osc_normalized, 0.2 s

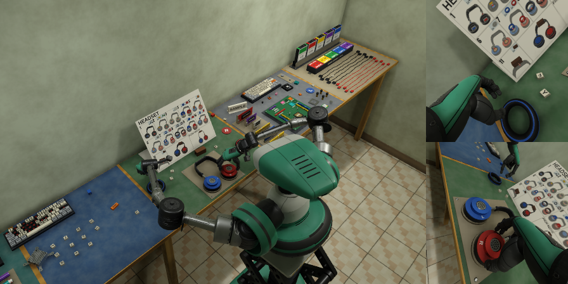R 471 -108 49, -1 -1 -100, 74 67 -1, 72, tips 15 3 124, 23 90 126, 6 90 125, -10 40 66, -22 39 60. L 698 230 62, 0 0 -100, -96 26 0, 30, tips 15 -25 124, 23 -69 125, 7 -69 126, -10 -40 66, -21 -39 60. Base. Camera -373 787 1426, 53 -49 -70, -68 -73 0

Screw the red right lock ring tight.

[-0.003, 0.003, 0.003, -0.010, -0.004, 0.435, -0.50, 0.000, 0.000, 0.000, 0.000, 0.000, 0.000, 0.000, 0.000, 0.000, 0.000, 0.000, 0.000, 0.000, 0.000, 0.000, 0.000, 0.000, 0.000, 0.000, 0.000, 0.000, 0.39, 0.000, 0.000, 0.000, 0.000, 0.000, 0.000, 0.000, 0.000, 0.000, 0.000, 0.000, 0.000, 0.000, 0.000, 0.000, 0.000, 0.000, 0.000]
